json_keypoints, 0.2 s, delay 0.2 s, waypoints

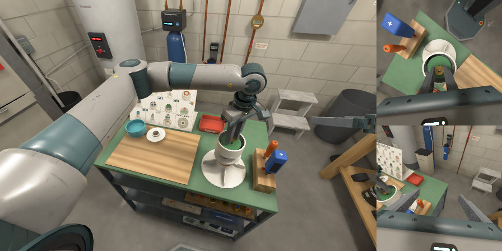R 611 -363 345, 69 35 -63, 37 -92 -11, 128. L 554 -58 228, 0 0 -100, -69 72 0, 27. Base. Camera 135 17 699, 68 17 -72, 24 -97 0
{"right": {"points": [528.6, -406.0, 421.4, 583.4, -295.3, 353.4, 638.8, -431.5, 337.3]}, "left": {"points": [554.2, -57.9, 347.9, 537.9, -40.8, 227.9, 570.6, -74.7, 227.8]}, "base": [0.0, 0.0, 0.000]}

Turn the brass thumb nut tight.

{"left": {"points": [553.3, -58.5, 347.9, 555.4, -48.6, 227.9, 551.3, -68.2, 227.8]}, "base": [0.5, -0.2, 0.000]}
